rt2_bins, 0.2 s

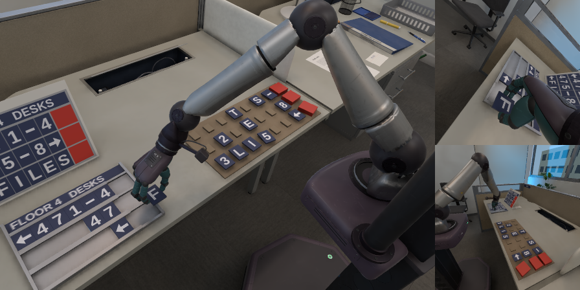R 346 492 62, 0 0 -100, -23 97 0, 39, tips 15 20 124, 24 74 125, 6 74 125, -10 42 56, -22 42 51. Base. Camera -141 657 794, 56 -41 -72, -49 -86 10

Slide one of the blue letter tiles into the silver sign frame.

0 121 143 122 128 128 128 191 128 128 128 128 128 128 128 128 128 128 128 128 128 128 128 128 128 128
